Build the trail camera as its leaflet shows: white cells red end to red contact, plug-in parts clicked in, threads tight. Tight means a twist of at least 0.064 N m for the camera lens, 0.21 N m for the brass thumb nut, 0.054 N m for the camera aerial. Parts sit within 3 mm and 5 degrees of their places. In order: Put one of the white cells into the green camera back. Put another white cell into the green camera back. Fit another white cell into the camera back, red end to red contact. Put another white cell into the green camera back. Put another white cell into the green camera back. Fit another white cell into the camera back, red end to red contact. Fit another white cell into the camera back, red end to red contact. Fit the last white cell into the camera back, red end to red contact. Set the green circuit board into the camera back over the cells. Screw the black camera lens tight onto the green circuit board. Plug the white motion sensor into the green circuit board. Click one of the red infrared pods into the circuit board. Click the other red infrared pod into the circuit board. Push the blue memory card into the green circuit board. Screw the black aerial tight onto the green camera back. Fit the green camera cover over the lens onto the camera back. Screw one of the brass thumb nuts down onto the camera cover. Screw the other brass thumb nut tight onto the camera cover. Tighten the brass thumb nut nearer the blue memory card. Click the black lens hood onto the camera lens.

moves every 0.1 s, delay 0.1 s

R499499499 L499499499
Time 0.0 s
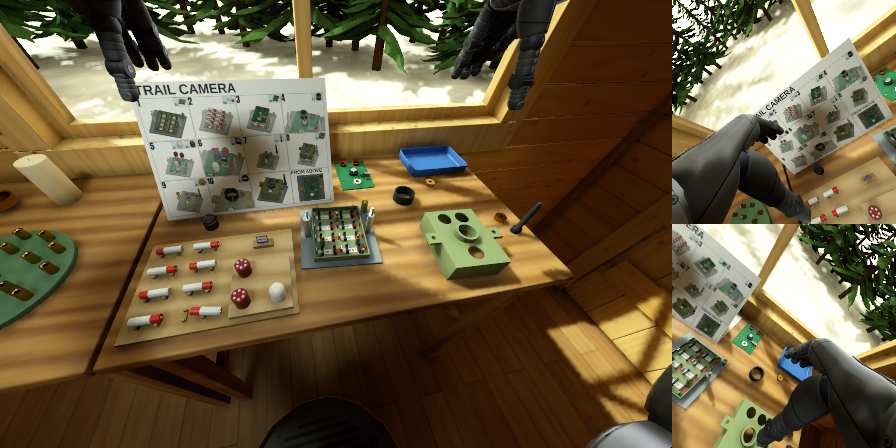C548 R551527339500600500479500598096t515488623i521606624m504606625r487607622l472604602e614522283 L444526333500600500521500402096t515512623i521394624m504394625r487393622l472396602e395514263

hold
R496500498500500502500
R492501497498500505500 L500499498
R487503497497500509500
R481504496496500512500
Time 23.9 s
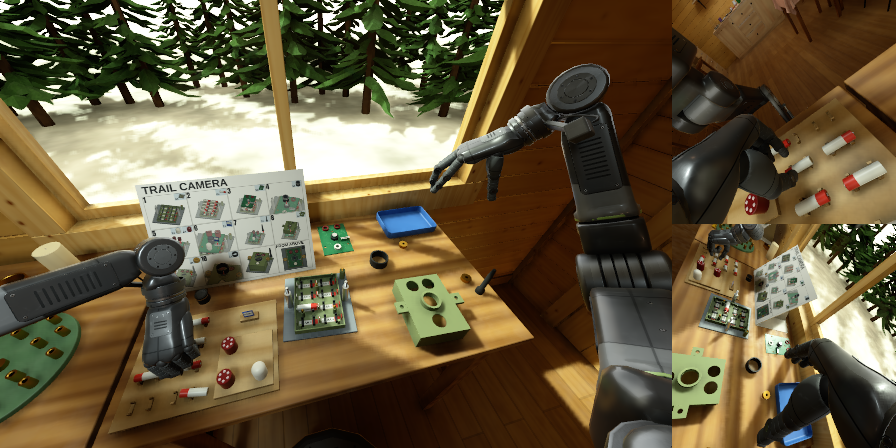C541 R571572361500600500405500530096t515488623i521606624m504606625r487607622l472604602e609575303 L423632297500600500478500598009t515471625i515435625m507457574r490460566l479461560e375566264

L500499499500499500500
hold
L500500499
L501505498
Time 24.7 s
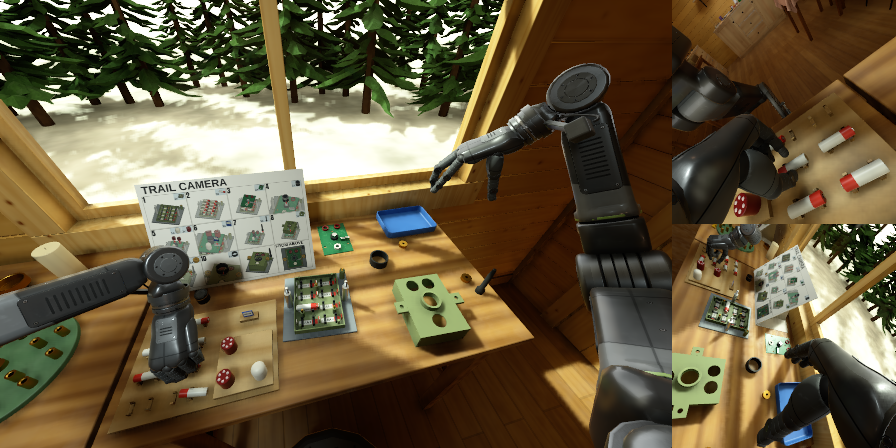C541 R571572361500600500405500530096t515488623i521606624m504606625r487607622l472604602e609576303 L423638296500600500477500597009t515471625i515435625m507457574r490460566l479461560e376568265

L500502499500500499500
hold
hold
Lt499497500i500502500
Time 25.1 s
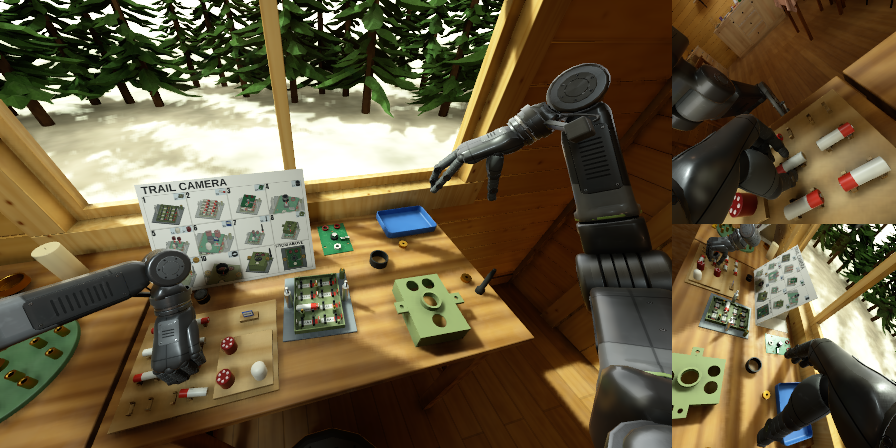C541 R571572361500600500405500530096t515488623i521606624m504606625r487607622l472604602e609576303 L423639296501600500477500597009t515471625i515435625m507457574r490460566l479461560e376569265

Lt500495500i501504500
Lt500495500
Lt500495500i500504500
Lt500499500i500504501
Li500502500
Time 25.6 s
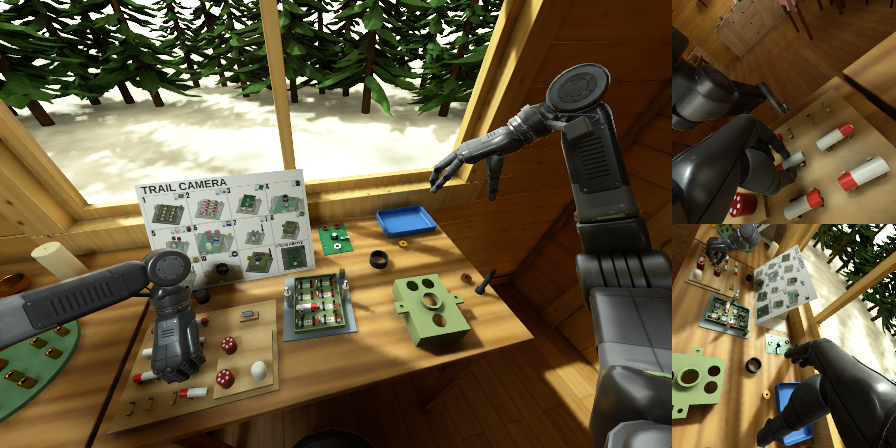C541 R571572361500600500405500530096t515488623i521606624m504606625r487607622l472604602e609576303 L423639296501600500477500597003t515466625i516439625m507457574r490460566l479461560e376569265

Lt501493498i501505498r500500499l500500499
Lt501485495i502511495m500500497r500500497l500500498
Lt502481493i503515494l501500497
Lm500500497r500500497
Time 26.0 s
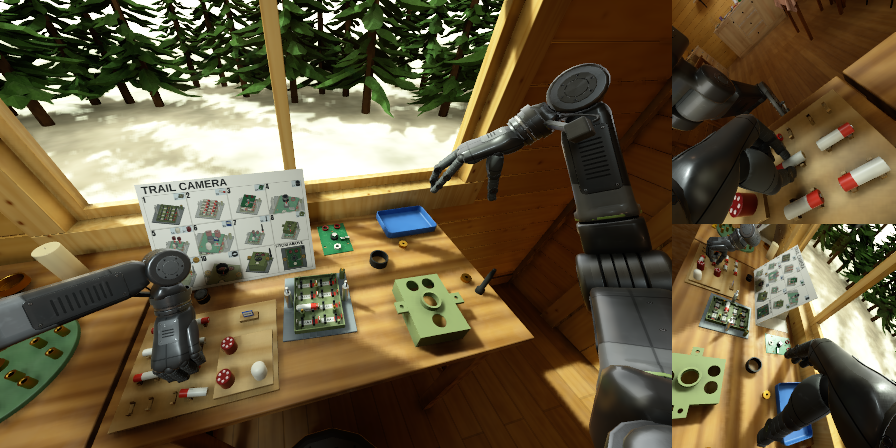C541 R571572361500600500405500530096t515488623i521606624m504606625r487607622l472604602e609576303 L423639296501600500477500597001t515465624i516441625m507456573r490460565l479461559e376569265

Lt501483494i502515494m500500497r500500497l501500497
Lm500500497r500500497
L499496498m500500497r500500497l500500498
L500490499m500500497r500500497l500500498
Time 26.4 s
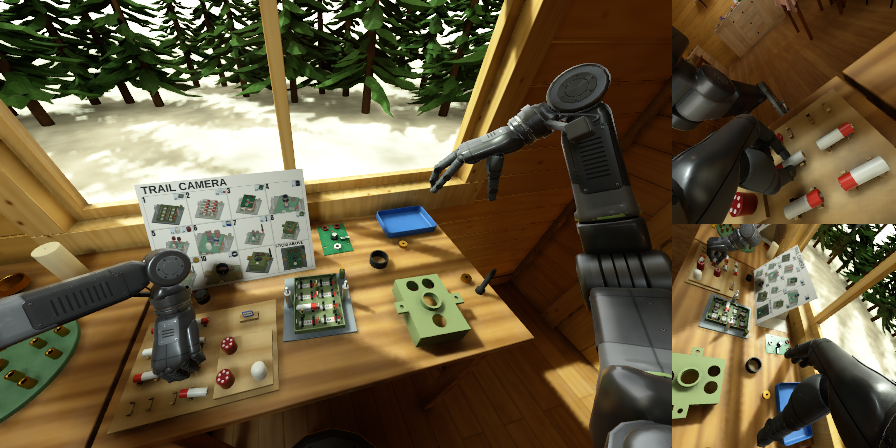C541 R571572361500600500405500530096t515488623i521606624m504606625r487607622l472604602e609576302 L423639296501600500477500597000t515464624i516441625m507456569r490460561l479461555e376569265

L504481502
L510473507500501500500m500500497r500499498l500499498
L521468515e512487520
L532467524500501500500e522485532
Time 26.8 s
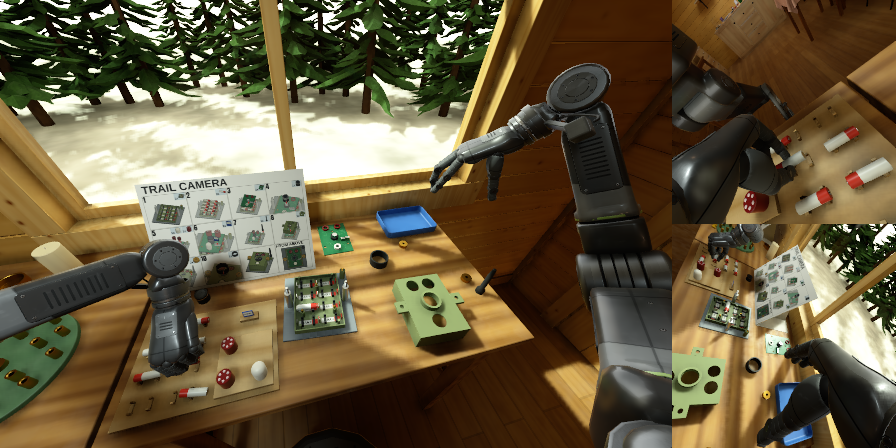C541 R571572361500600500405500530096t515488623i521606624m504606625r487607622l472604602e609576303 L425632298501600500478500597000t515464624i516441625m507456566r491460558l479461553e377567266

L540469530500502501500m500499498r499499499l500499499
L544472532
L546473532500502500500
L546474532t502483494r500499499l500499499e543489535
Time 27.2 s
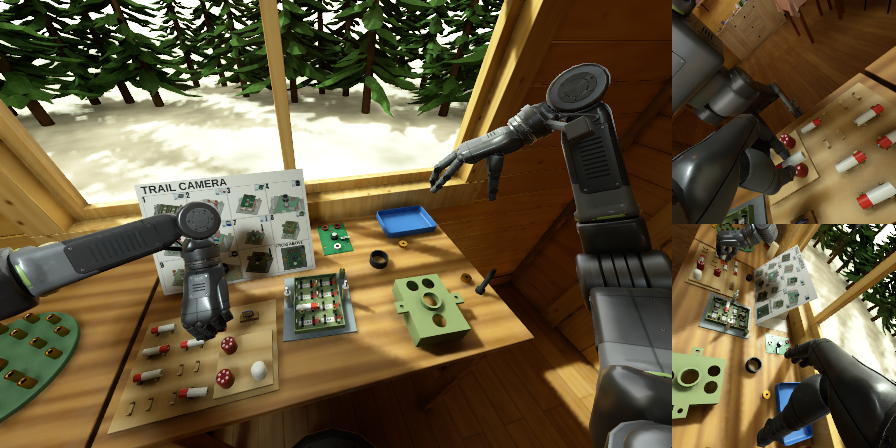C541 R571572361500600500405500530096t515488623i521606624m504606625r487607622l472604602e609575302 L441619310500600500480500598001t515464624i516441625m507455563r490459557l478459552e388562280

L546476533501502500500e548484533
L546479534501502500500e553480530
L547486534501502500500e559485527
L548495535501502499500e565495524
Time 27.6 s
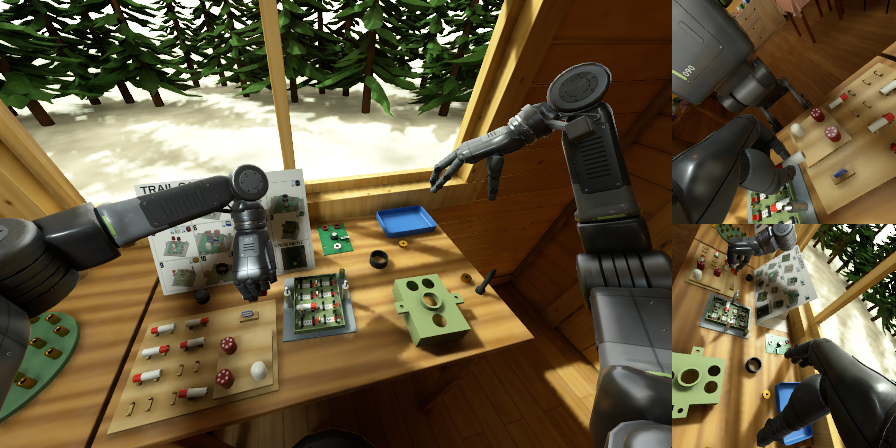C541 R571572360500600500405500530096t515488623i521606624m504606625r487607622l472604602e609575302 L461609324500600499483501598001t515464624i516441625m507455563r490458556l478458551e409556295

L543512531501502499500
L533533524501502500500
L521545516
L508549507
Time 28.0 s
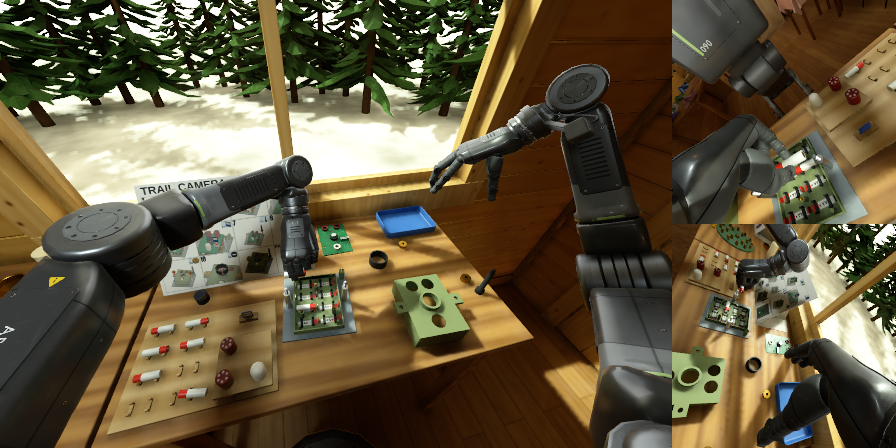C541 R571572361500600500405500530096t515488623i521606624m504606625r487607622l472604602e608576302 L479614337500600499485501599001t515464624i516441625m507455563r490458556l478458551e434559302

L500543501
L498534498
L499520498
L499509499
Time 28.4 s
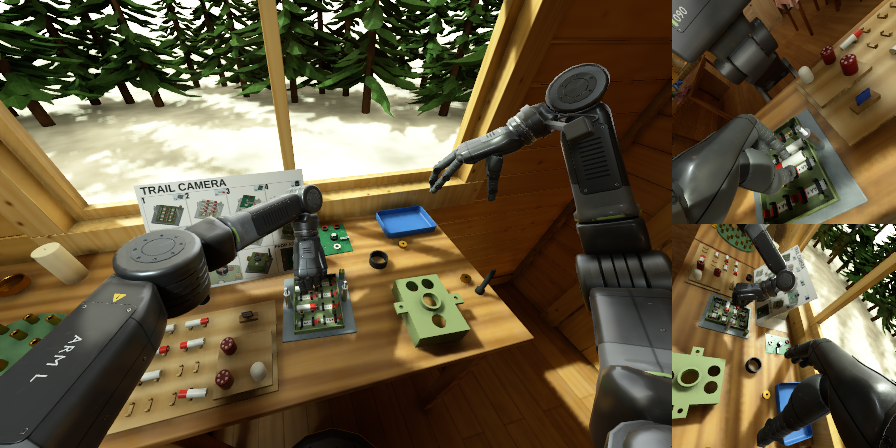C541 R571572360500600500405500530096t515488623i521606624m504606625r487607622l472604602e609576302 L482631339500600500486500599001t515464624i516441625m507455563r490458556l478458551e442569302

L499501499
hold
hold
hold
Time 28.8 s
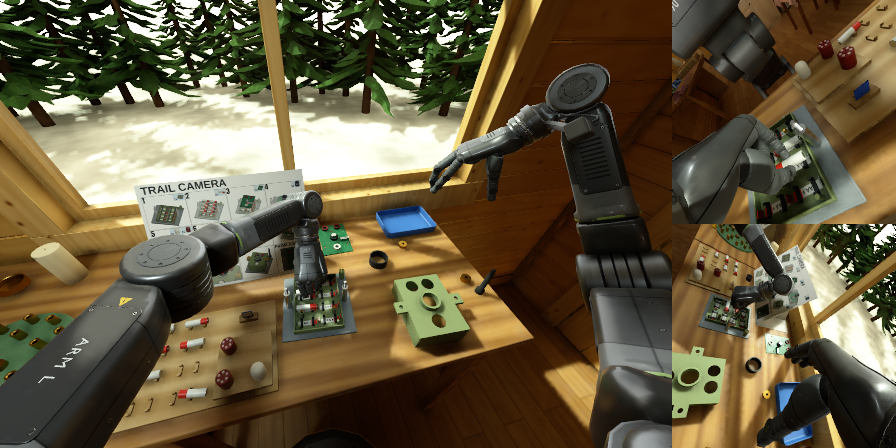C541 R571572360500600500405500530096t515488623i521606624m504606625r487607622l472604602e608576302 L482635339500600500486500599001t515464624i516441625m507455563r490458556l478458551e442571302

hold
L499498498
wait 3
L499500499
L500501499500498500500
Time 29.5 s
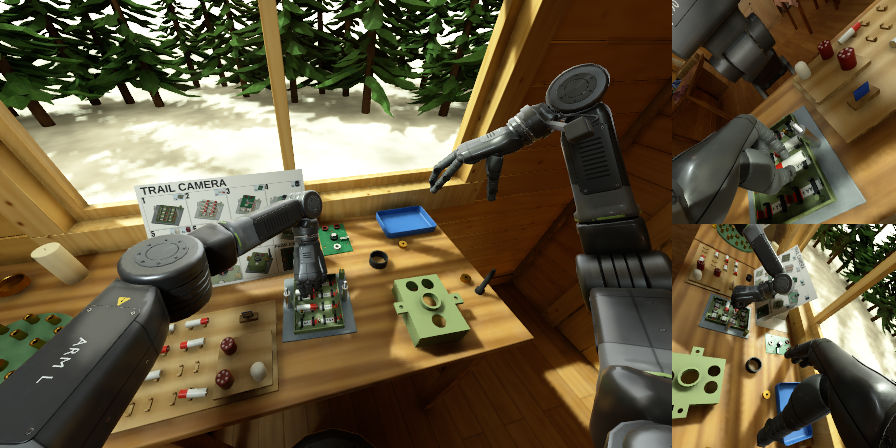C541 R571572360500600500405500530096t515488623i521606624m504606625r487607622l472604602e609576302 L482634339500600500486500599001t515464624i516441625m507455563r490458556l478458551e442571302

L500502499
L499503499
L499504498
L499504498
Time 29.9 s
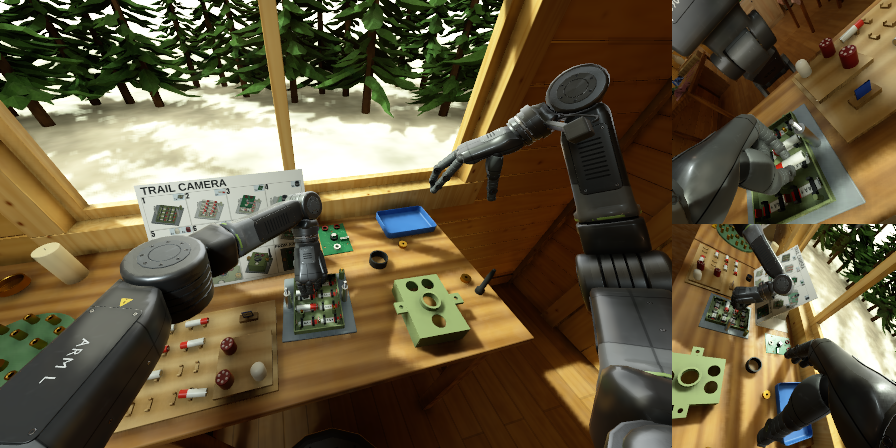C541 R571572360500600500405500530096t515488623i521606624m504606625r487607622l472604602e609576302 L482636340500600500484500599001t515464624i516441625m507455563r490458556l478458551e443572302

L499503498
hold
L499500499
hold
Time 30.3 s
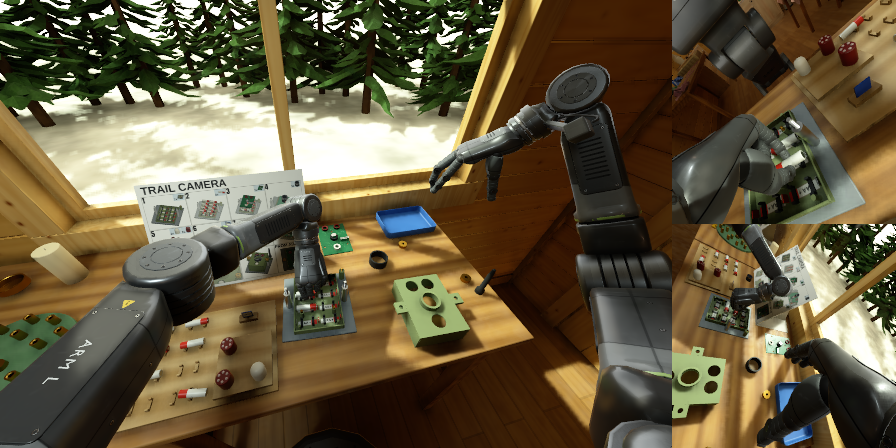C541 R571572360500600500405500530096t515488623i521606624m504606625r487607622l472604602e608576302 L482637339500600500484500599001t515464624i516441625m507455563r490458556l478458551e443572302

Lt503484494i503516494r500499500
Lt504478491i504522491
L499500499500499500500t504477490i504523490
L499501498t504477490
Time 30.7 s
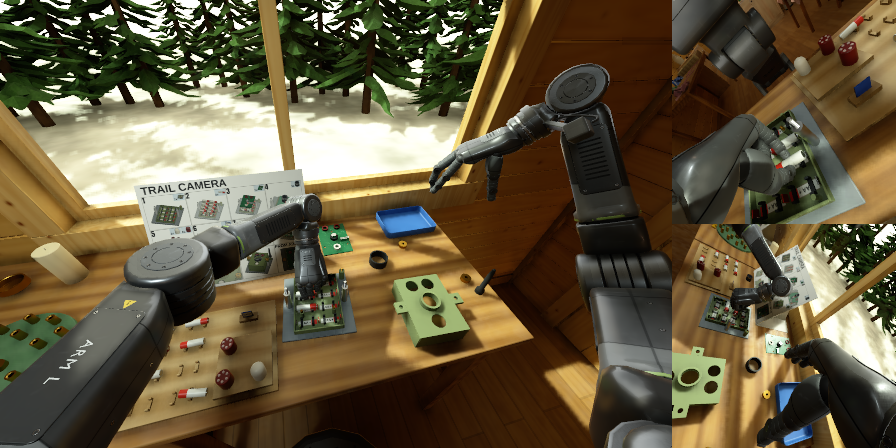C541 R571572361500600500405500530096t515488623i521606624m504606625r487607622l472604602e608576302 L482637340500600500484500599000t515463624i516441625m507455563r490457556l478458551e443572302

L498503498i503524489
L497505498
L497506498500501500500
L498507499
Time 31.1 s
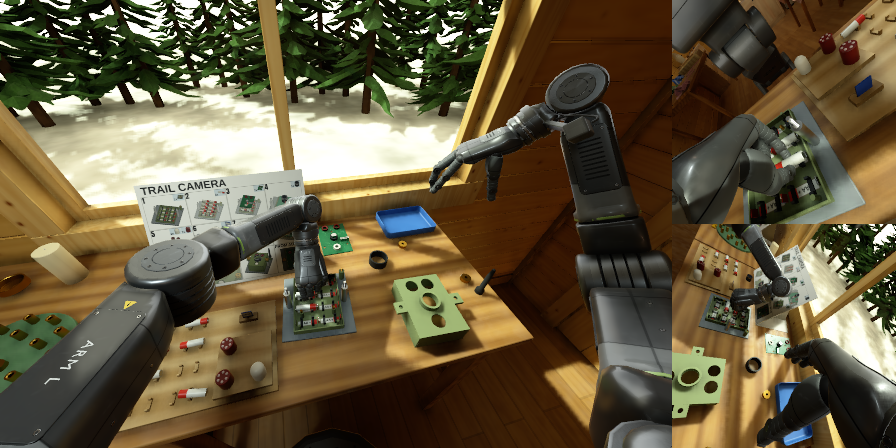C541 R571572361500600500405500530096t515488623i521606624m504606625r487607622l472604602e608576302 L482638340500600500483500599000t515463624i517441625m507455563r490457556l478458551e443573302

L499508499
L499509498
L499510498
L499511499t503476490i504523490
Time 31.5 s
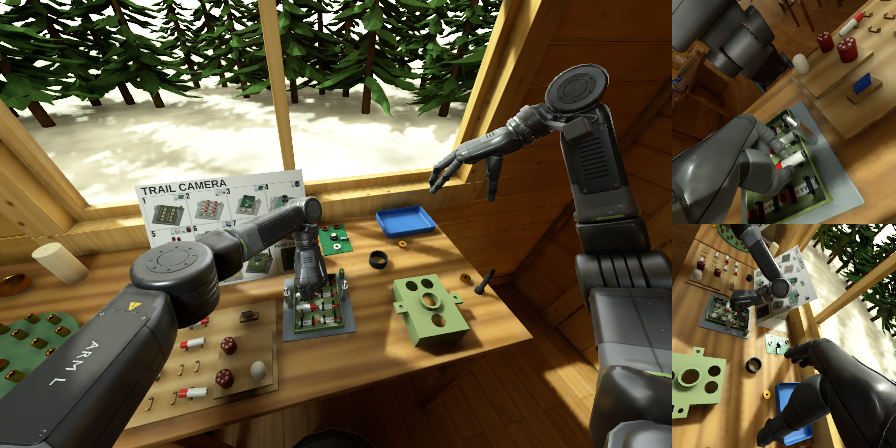C541 R571572361500600500405500530096t515488623i521606624m504606625r487607622l472604602e608576303 L482639340500600500484500599000t515464624i516441625m507455563r490457556l478458551e444574302

L499499499
hold
hold
hold
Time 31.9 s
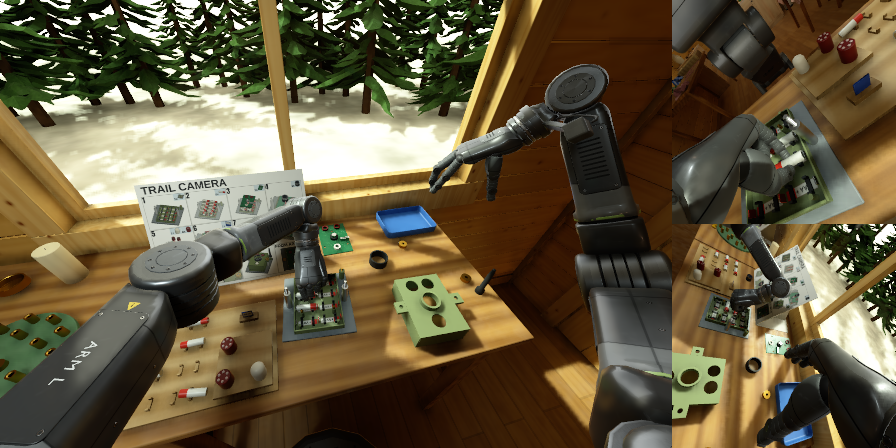C541 R571572361500600500405500530096t515488623i521606624m504606625r487607622l472604602e608576303 L482639340500600500484500599000t514463623i516441625m507455563r490457556l478458551e444574301

hold
hold
L499499499
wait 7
Lt502483494i503517494
L499500498500499500500t501495499i501505499
L499501498t500501500i500499500
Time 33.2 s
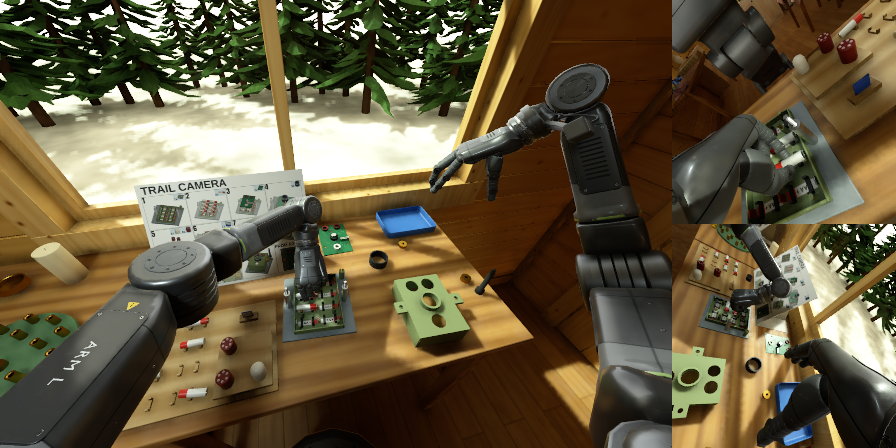C541 R571572361500600500405500530096t515488623i521606624m504606625r487607622l472604602e608576302 L482639340500600500484500599000t514463623i516441625m507455563r490457556l478458551e444574301

L499500498t500501500
L499494498t500501500i499499500
L499486499i500499500
L499474499
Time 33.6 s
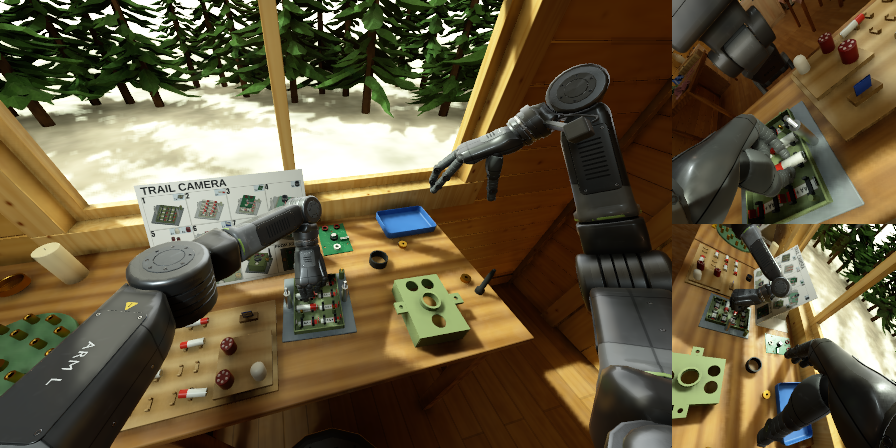C541 R571572361500600500405500530096t515488623i521606624m504606625r487607622l472604602e608576302 L482638339500600500483500599004t514466624i515439625m507455563r490457556l478458551e443573301

L497463497t501502500m500501504r500501502l500501503
L489454492t501503500r500502506e475476501
L477452487m499501508r500501505l501502506e462473497
L461463480500499499500l500501504e448480492
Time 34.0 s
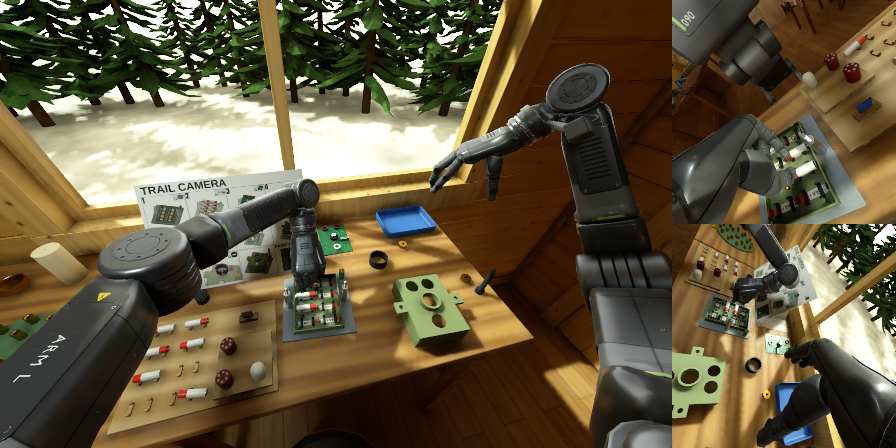C541 R571572360500600500405500530096t515488623i521606624m504606625r487607622l472604602e608576302 L480624338500600500483500599005t515467624i516438625m507456566r490458559l478459553e436566302

L449479474500498499500r500500502l500500503e439487485
L443496471m500500502r500500502l500500502e439489479
L442507470499498500500m500500502r500500502e444493475
L443513470499498500500m500500502r500500502e449500472
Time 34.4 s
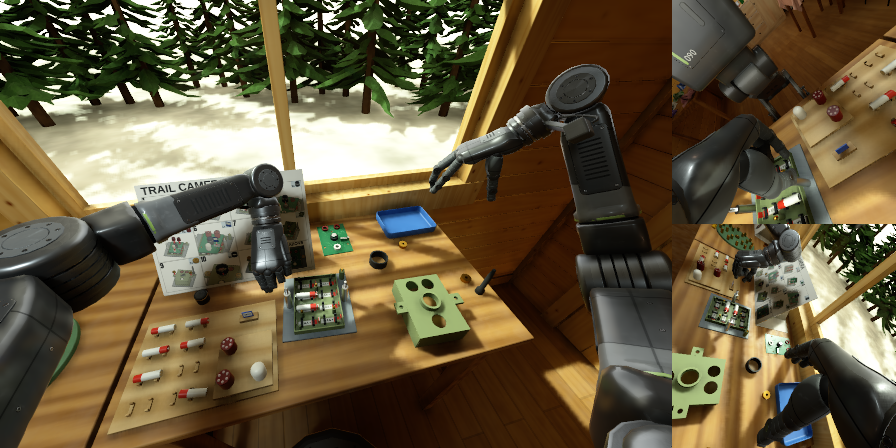C541 R571572360500600500405500530096t515488623i521606624m504606625r487607622l472604602e609576302 L461614329500600501482499598006t515468624i516438625m506457571r490459563l478460557e412558296

L445516471m500500502l501500501e453505468
L445518471500499500500r500501501e458507468
L446518472499498500500r500501501e462506466
L452520475r500501501l500501501
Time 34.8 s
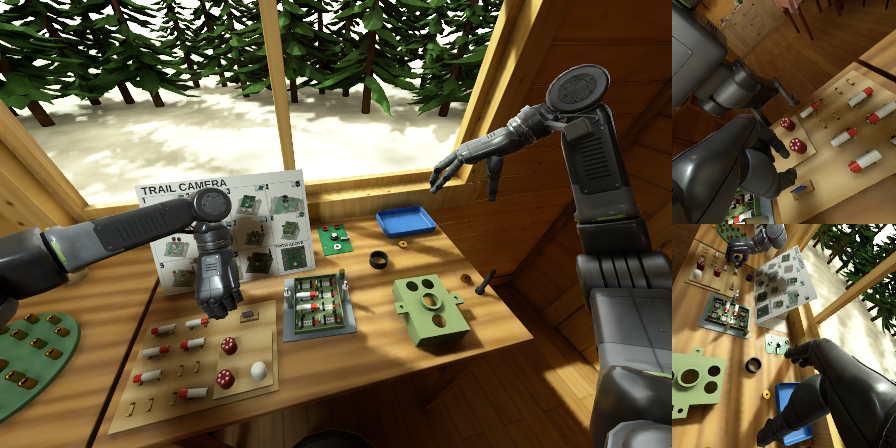C541 R571572361500600500405500530096t515488623i521606624m504606625r487607622l472604602e609576302 L437620317501600501479499598006t515468624i516438625m506457574r490459565l479460559e390560283

L462521480500499500500
L476522487
L488521493
L495512497
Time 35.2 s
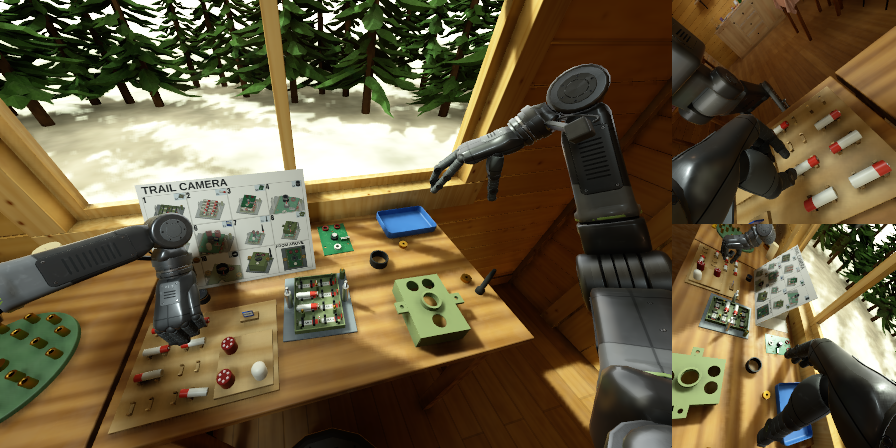C541 R572572361500600500405500530096t515488623i521606624m504606625r487607622l472604602e609576303 L421630309501600501478500597006t515468624i516438625m506457574r490460566l479461560e381563272

hold
L500499499
hold
hold
hold
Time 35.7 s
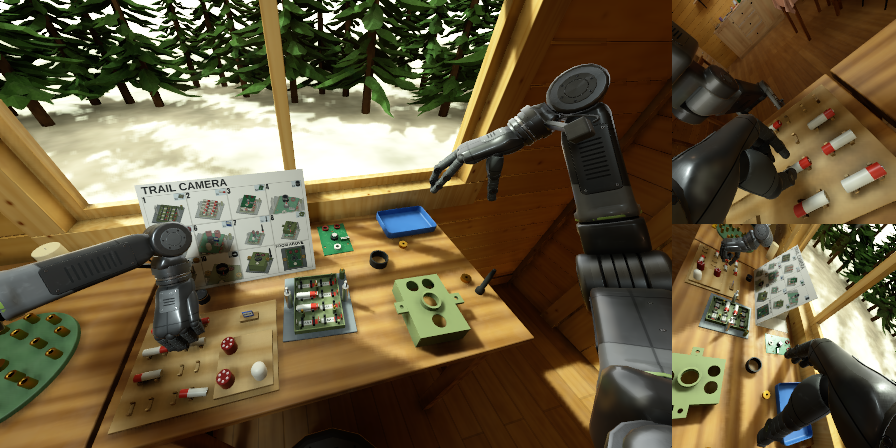C541 R571572361500600500405500530096t515488623i521606624m504606625r487607622l472604602e609576302 L420633309500600500478500597006t515468624i516438625m506457574r490460566l479461560e380565271

L500500500
hold
hold
L500499499
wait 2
L500505499t500502500i499498500
L501511498499499501500
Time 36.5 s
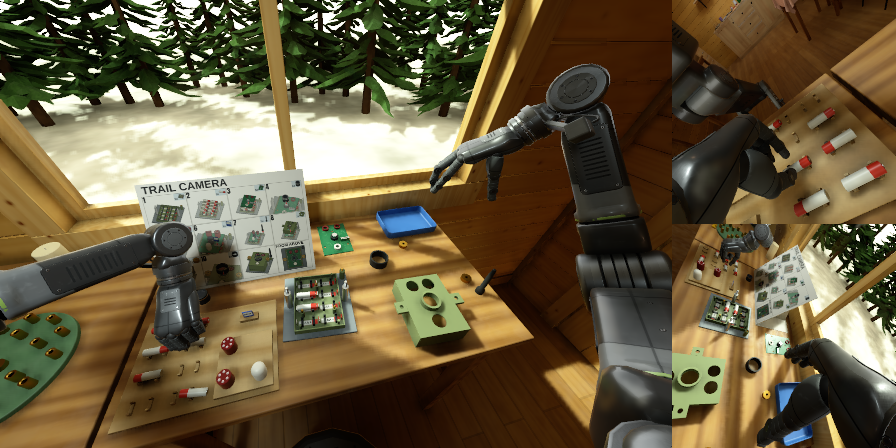C541 R571572361500600500405500530096t515488623i521606624m504606625r487607622l472604602e609576302 L420633309500600500478500597006t515468624i516438625m506457574r490460566l479461560e380565272

L500515498
L499513499500500500500e503503503
L499508499
hold
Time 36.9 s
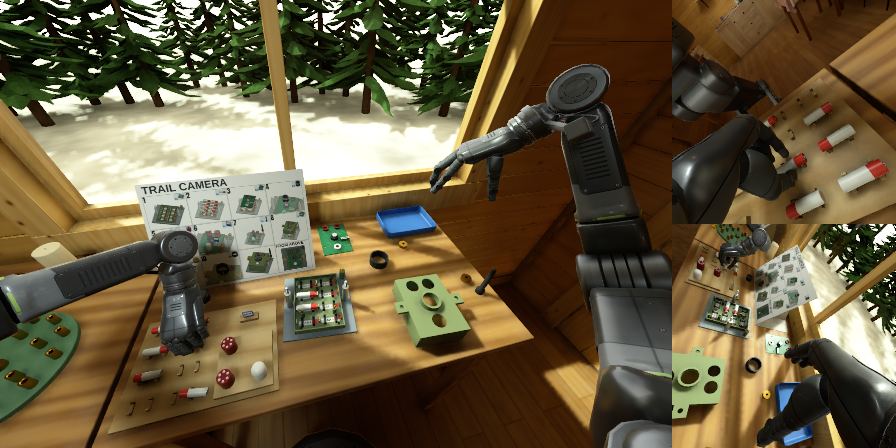C541 R571572361500600500405500530096t515488623i521606624m504606625r487607622l472604602e609576302 L420639309500600499477501597008t515470624i515436625m506457574r490460566l479461560e381567272

hold
hold
Lt500498500i500502500
L500499499500499500500t500496500i500504500
Li500504500
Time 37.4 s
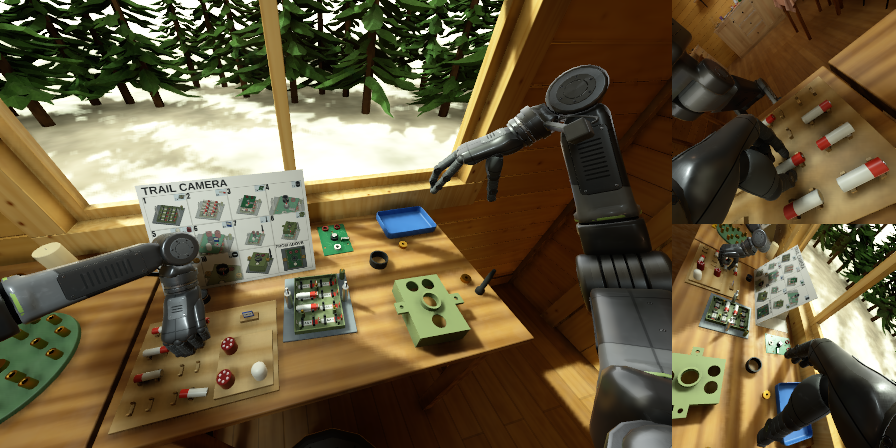C541 R571572361500600500405500530096t515488623i521606624m504606625r487607622l472604602e609576302 L420640309500600500477500597008t515470624i515436625m506457574r490460566l479461560e381567273

L500499499500500500500t500497500i500505500
L499499499500501500500t500497500i500505500
Lt500499500i500503499
Lt501492498i502509497m500500498r500500498l500499498
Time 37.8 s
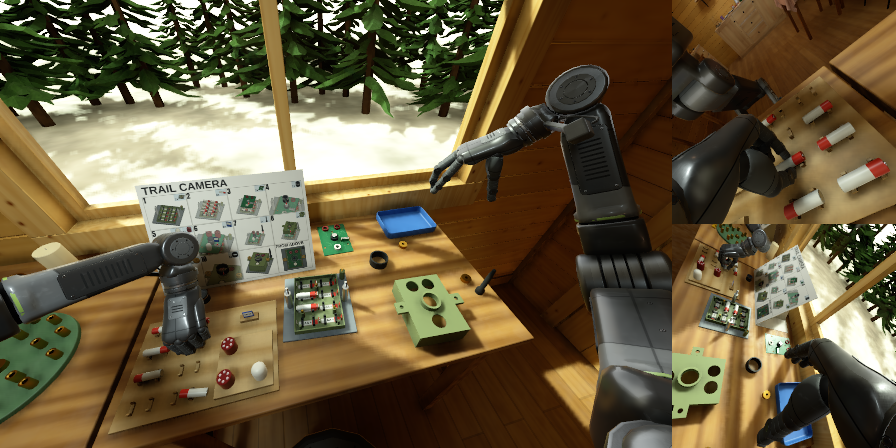C541 R571572361500600500405500530096t515488623i521606624m504606625r487607622l472604602e609576302 L421640309500600499477500597003t515467624i515440626m506457574r490460566l479461560e382567273

Lt502485495i503514494m500500497r500500497l501500497
Lt502483494i503515494m500500497r500500497l501499497
Lt502483494i502516494m500500497r500500497l501499497
L500498499m500500497r500500497
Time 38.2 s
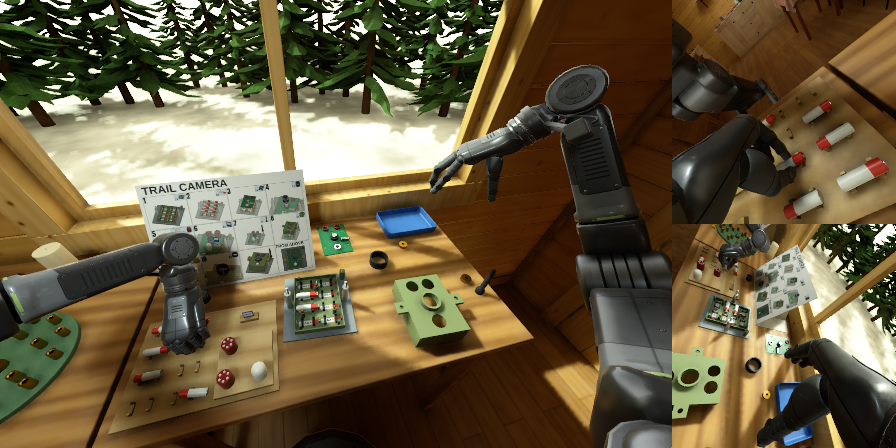C541 R571572361500600500405500530096t515488623i521606624m504606625r487607622l472604602e609576302 L420640309500600499477500597001t515465624i517442625m506457571r490460563l479461557e382567273

L500493499m500500497r500500497l500500498
L500485499500499500500m500500497r500500497l500500498
L504474501500491500500
L510467503500482500500m500500497r500499498l500499498
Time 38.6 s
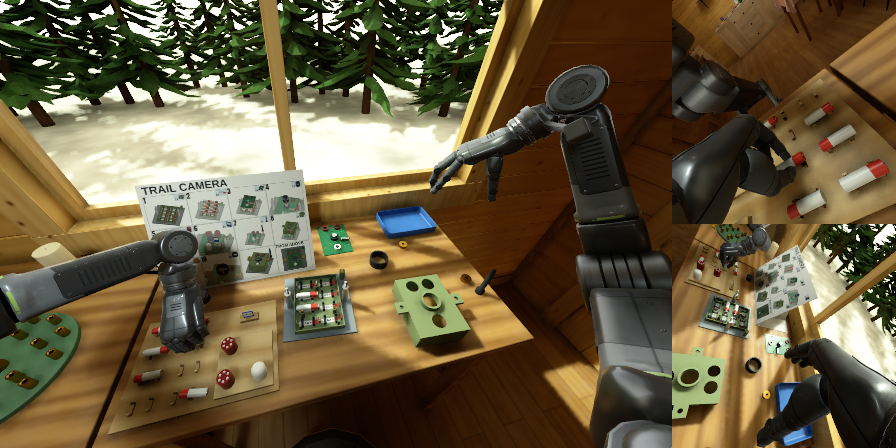C541 R571572361500600500405500530096t515488623i521606624m504606625r487607622l472604602e609576302 L421637309500600499477501597001t515465624i516442625m506456568r490460559l479460554e381566272

L520467505500472500500e495488495
L530472508501465500500m500500497r499499498l500499498e496489496
L536479510500461500500e496493495
L537484511500460499500e496496495
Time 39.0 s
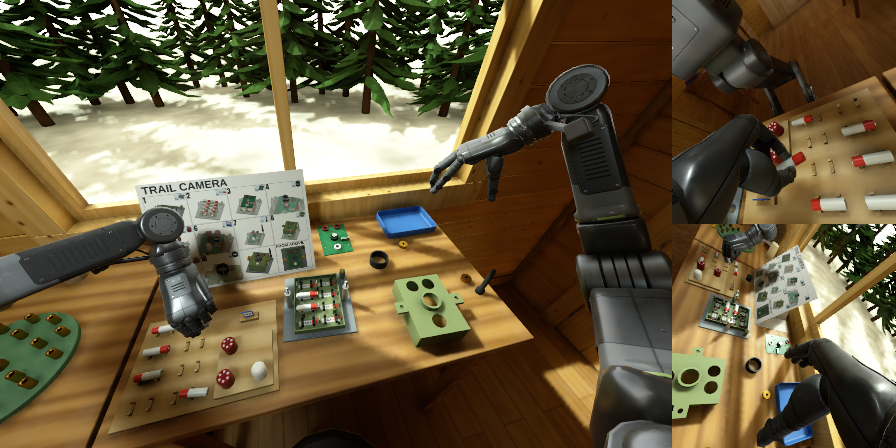C541 R571572361500600500405500530096t515488623i521606624m504606625r487607622l472604602e609576302 L429624311499600500442500582001t515465624i516442625m506456565r490459557l478459552e379561270

L537489511500460499500m500499499r500498499e495497493
L536491511501460500500e495496493
L535493510501460500500e496494494
L535495510501459499500e498491497
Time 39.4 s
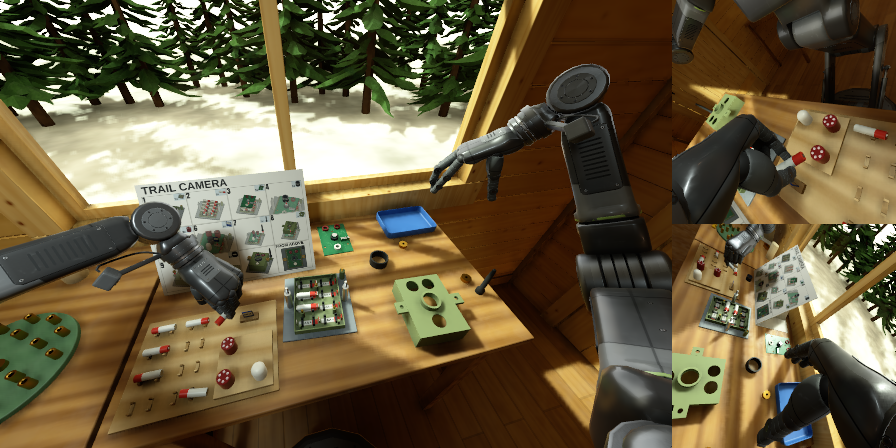C541 R571572361500600500405500530096t515488623i521606624m504606625r487607622l472604602e609576302 L445619316499600499407500536001t515465624i516442625m507456563r490458556l478459551e378559268

L535495510501460499500
L533496510501461500500
L530496509501465500500e508474509
L527498507501470499500e515471514
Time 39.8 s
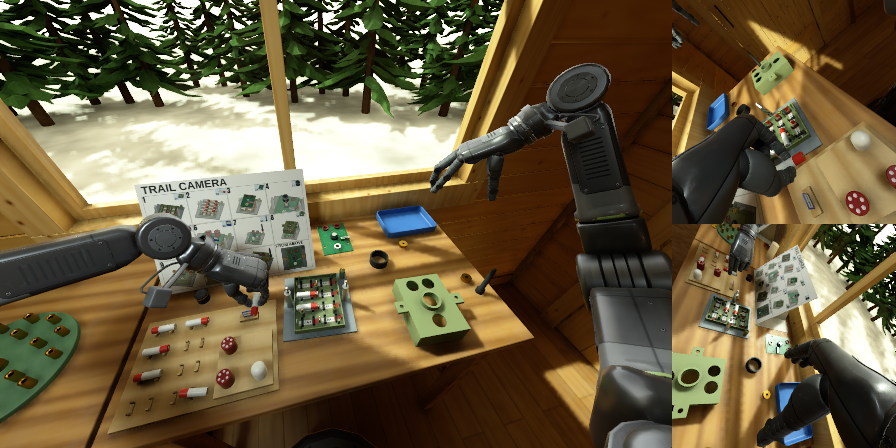C541 R571572361500600500405500530096t515488623i521606624m504606625r487607622l472604602e609576303 L459616321499600499402499479001t515465624i516442625m507455563r490457556l478459551e378554269

L524499506501473500500e515477515
Re499500500 L524498506501473500500e515493517
L524500505500472500500e513514518
L526499508500470499500e517524522
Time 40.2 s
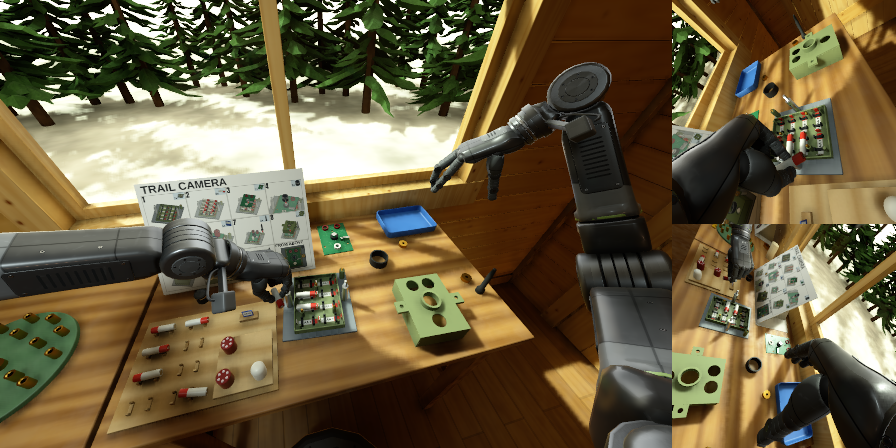C541 R571572361500600500405500530096t515488623i521606624m504606625r487607622l472604602e609576303 L470616324499600499419499441001t515465624i516442625m507455563r490457556l478459551e384545275

L530502509501465500500e530524531
L536505511501461500500e544517538
L539509512501460500500e557515540
L537516511501461500500e563517536
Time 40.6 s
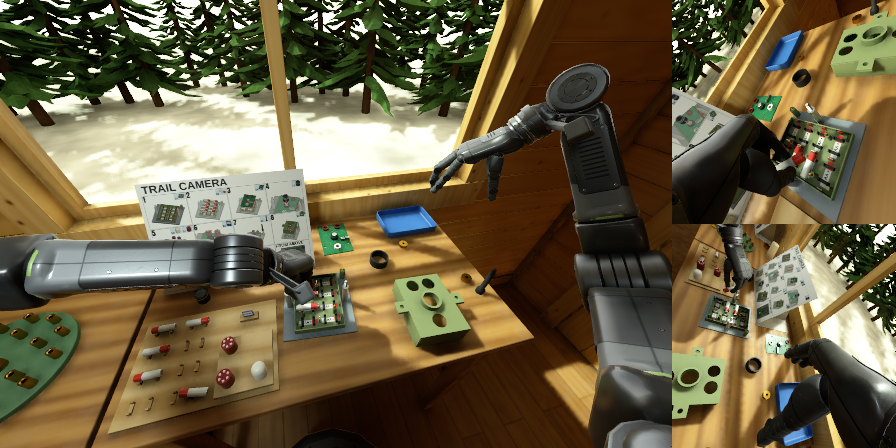C541 R571572361500600500405500530096t515488623i521606624m504606625r487607622l472604602e609576303 L482617327499600499451499413001t515465624i516442625m507455563r490457556l478459551e397554288

L529526508501463500500
L519532505501469500500
L509530502501482500500
L502525499
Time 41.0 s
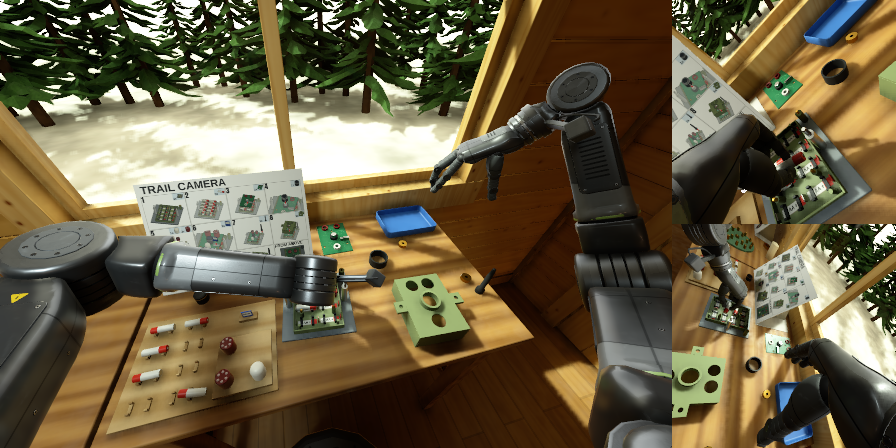C541 R571572360500600500405500530096t515488623i521606624m504606625r487607622l472604602e608576303 L496628332500600500508500400001t515465624i516442625m507455563r490457556l478459551e420564299

L498514498500499500500
hold
hold
hold
